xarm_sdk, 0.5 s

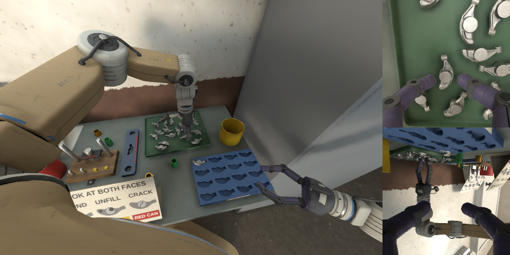R 339 -92 949, 9 98 -18, -100 9 0, 39, tips 0 -28 146, 0 27 146. L 465 228 856, -1 0 -100, 74 67 0, 27, tips 0 22 146, 0 -21 147. Base. Head 25 47. Camera 96 32 1348, 62 29 -73, 42 -91 0
right.set_servo_cartesian([338.9, -91.7, 948.9, 179.1, 79.8, -95.9])
right.set_gripper_position(265)
right.move_thumb(0.0, -28.4, 146.2)
right.move_index(0.0, 27.4, 146.3)
left.set_servo_cartesian([464.8, 228.5, 856.3, -179.8, -0.3, 132.2])
left.set_gripper_position(181)
left.move_thumb(0.0, 22.3, 145.6)
left.move_index(0.0, -21.2, 146.6)
base.move(0.0, 0.0, 0.0)
head.move(24.7, 47.0)

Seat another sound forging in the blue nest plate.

right.set_servo_cartesian([339.0, -91.6, 948.9, 179.1, 79.8, -95.9])
right.set_gripper_position(268)
right.move_thumb(0.0, -29.0, 145.8)
right.move_index(0.0, 27.8, 146.1)
left.set_servo_cartesian([464.7, 228.2, 840.0, -179.9, -0.1, 132.1])
left.set_gripper_position(114)
left.move_thumb(0.0, 18.3, 145.6)
left.move_index(0.0, -16.2, 146.5)
base.move(0.1, -0.1, 0.0)
head.move(24.5, 46.9)
